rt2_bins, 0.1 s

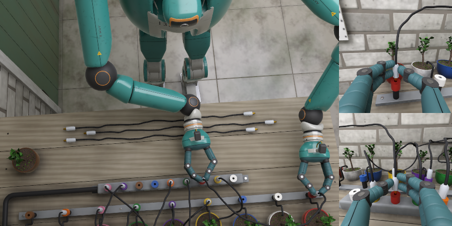R 602 33 78, 100 9 0, 9 -100 5, 5, tips 0 -12 144, 12 10 146, -12 12 146. L 671 374 91, 100 -10 0, -10 -99 -8, 5, tips 0 12 144, 12 -9 146, -12 -10 147. Base. Camera 707 -79 1221, -27 2 -96, 8 100 0

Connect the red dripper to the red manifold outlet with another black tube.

0 129 128 123 128 128 128 255 128 128 128 128 128 128 128 128 128 128 128 123 128 128 128 255 128 128 128 128 128 128 128 128 128 128 128 128
